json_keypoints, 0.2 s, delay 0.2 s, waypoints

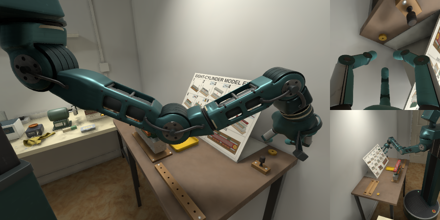R 376 -577 106, 64 3 -77, 34 88 32, 41, tips 0 -29 152, 25 14 152, -25 15 152. Base. Camera -160 -418 395, 85 39 -37, 39 -92 -7
{"arm": {"points": [299.1, -579.9, 198.6, 365.4, -603.7, 96.7, 386.5, -549.4, 116.3], "thumb": [0.0, -28.9, 152.2], "index": [24.9, 14.4, 152.2], "middle": [-25.5, 14.7, 152.2]}, "base": [0.0, 0.0, 0.000]}

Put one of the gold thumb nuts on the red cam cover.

{"arm": {"points": [334.7, -580.5, 154.5, 400.8, -604.4, 52.5, 422.1, -549.8, 72.3], "thumb": [0.0, -29.8, 152.3], "index": [25.3, 14.4, 152.3], "middle": [-25.8, 15.5, 152.2]}, "base": [-1.1, 0.0, 0.000]}
